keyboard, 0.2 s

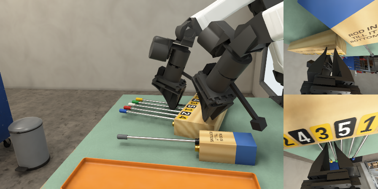R 95 304 726, -31 94 17, -47 1 -88, 20. L 166 268 557, -24 79 57, -92 -1 -38, 22. Camera 331, -2 33 94, 100 5 0

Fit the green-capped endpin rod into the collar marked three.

R> d2 f5 s1
